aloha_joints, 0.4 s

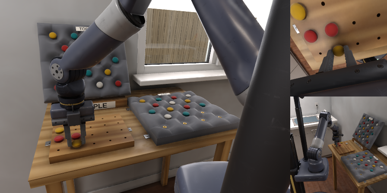R joints -66 49 78 0 52 45, 261 464 23, 0 1 -100, 37 -93 -1, 28. Torso joints 542. Base. Camera -195 273 359, 93 -2 -37, -1 -100 5
[-1.159, 0.852, 1.370, 0.008, 0.914, 0.781, 0.26, 0.542, 0.000, 0.000, 0.000]

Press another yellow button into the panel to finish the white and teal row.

[-1.132, 0.754, 1.388, 0.007, 0.995, 0.754, 0.19, 0.542, 0.000, 0.000, 0.000]
